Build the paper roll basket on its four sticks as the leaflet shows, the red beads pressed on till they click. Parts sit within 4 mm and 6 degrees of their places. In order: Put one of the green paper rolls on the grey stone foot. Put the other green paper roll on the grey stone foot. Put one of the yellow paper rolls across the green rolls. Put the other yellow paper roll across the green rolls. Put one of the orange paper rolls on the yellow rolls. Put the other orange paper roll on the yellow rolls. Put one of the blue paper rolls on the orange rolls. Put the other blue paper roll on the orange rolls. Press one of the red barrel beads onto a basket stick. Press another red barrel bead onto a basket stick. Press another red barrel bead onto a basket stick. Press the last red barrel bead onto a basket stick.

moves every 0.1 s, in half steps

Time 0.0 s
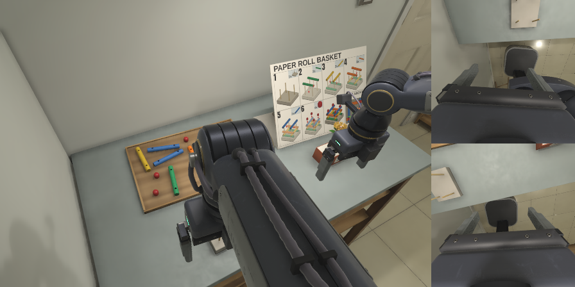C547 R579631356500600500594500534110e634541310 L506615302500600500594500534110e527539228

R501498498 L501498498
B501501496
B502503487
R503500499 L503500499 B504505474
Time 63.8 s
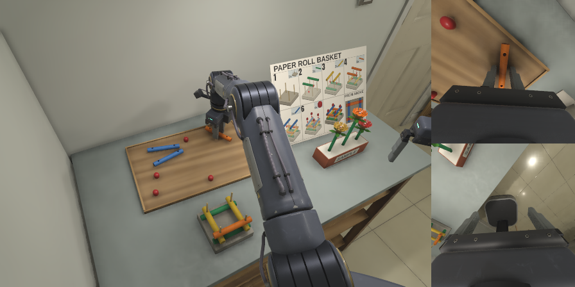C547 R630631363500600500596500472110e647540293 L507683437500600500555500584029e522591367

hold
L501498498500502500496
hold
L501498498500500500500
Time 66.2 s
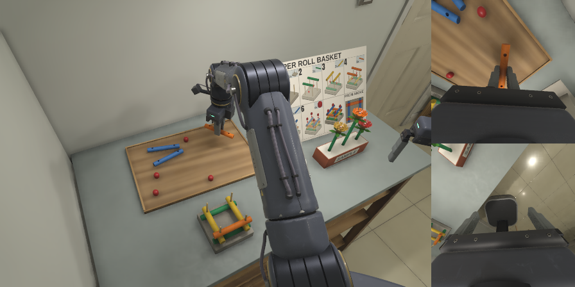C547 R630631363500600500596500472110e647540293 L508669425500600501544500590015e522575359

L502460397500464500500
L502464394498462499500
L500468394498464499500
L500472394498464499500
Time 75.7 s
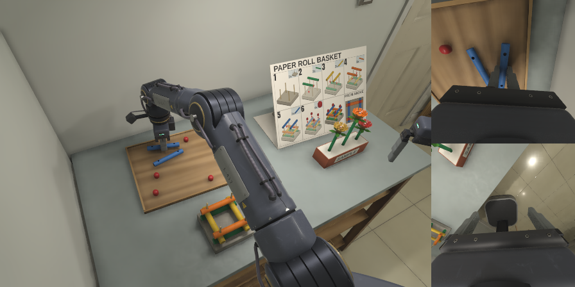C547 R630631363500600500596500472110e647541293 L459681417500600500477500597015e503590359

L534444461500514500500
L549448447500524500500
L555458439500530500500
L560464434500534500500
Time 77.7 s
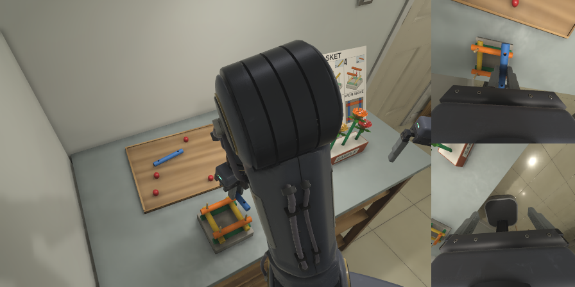C547 R630631363500600500596500472110e647541293 L518656353500600501583500556015e514539299

L516516483498518499500
L506510492500510500500
hold
hold
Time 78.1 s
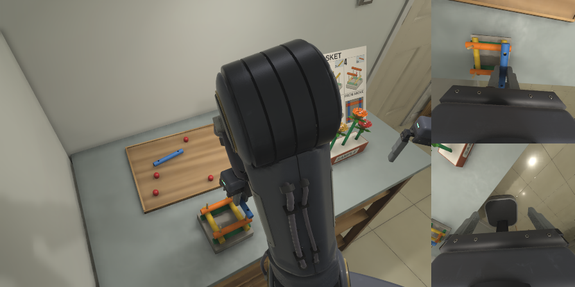C547 R630632363500600500596500472110e647541293 L521658350500600500589500546015e514539300

hold
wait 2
L499500497
L498502499
hold
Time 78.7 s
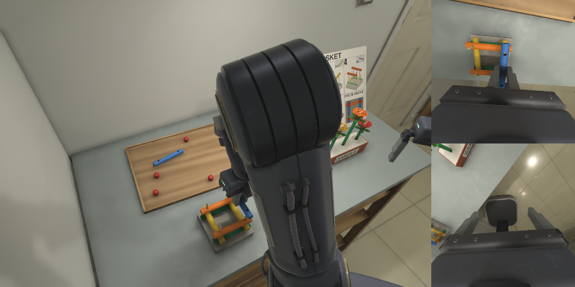C547 R630631363500600500596500472110e647541293 L520659350500600500589500546015e514539301

L501498498
hold
hold
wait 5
L502502496
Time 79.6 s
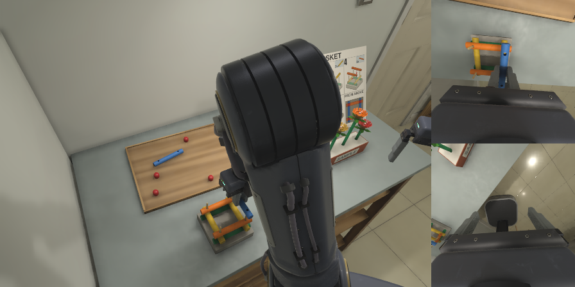C547 R630631363500600500596500472110e647541293 L521659350500600500589500546015e514539301

L500504496
L500506496
L501508498
L501510498
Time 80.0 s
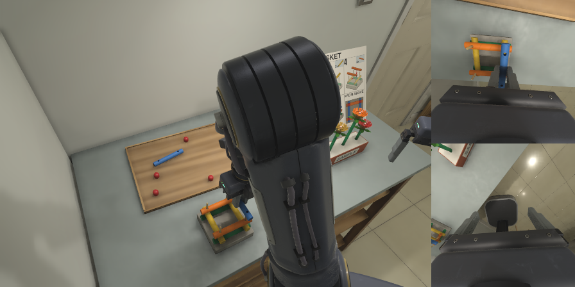C547 R630631363500600500596500472110e647541293 L521661350500600500589500546015e514539302

L501514498
L501522498
L499528497
L499522497
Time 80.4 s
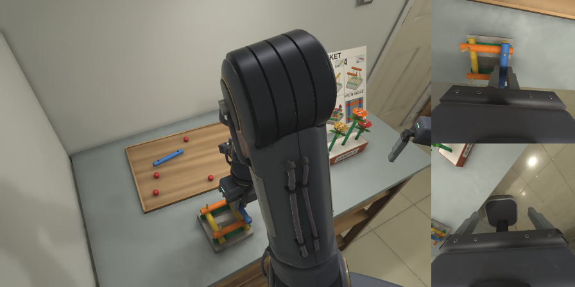C547 R630631363500600500596500472110e647541293 L520666350500600500589500546015e515540308

L501514498
hold
hold
L501500498
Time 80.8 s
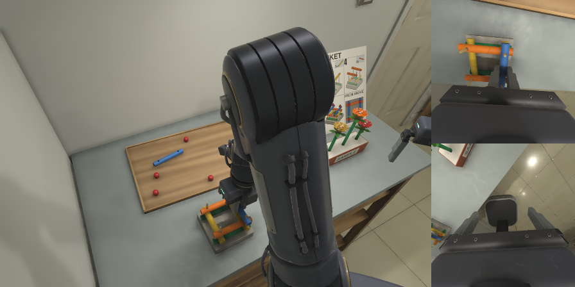C547 R630631363500600500596500472110e647541293 L521667350500600500589500546015e516541310

hold
L501500498500500500514
hold
hold
hold
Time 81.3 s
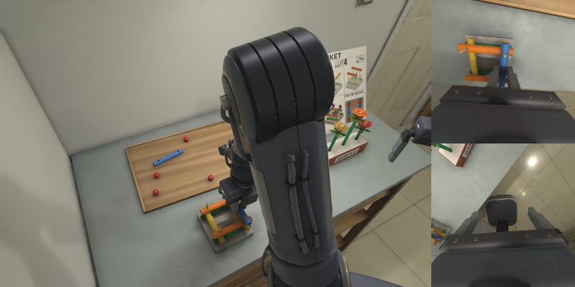C547 R630631363500600500596500472110e647541293 L521667350500600500589500546025e516541310

hold
hold
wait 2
L499484497
L498468499
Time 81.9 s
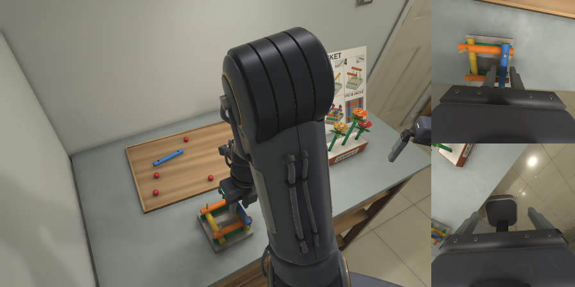C547 R630632363500600500596500472110e647541293 L520666350500600500589500546029e516540309

L487454511502506501500
L474450527500512500500
L460464542500522500500
L450482551500532500500
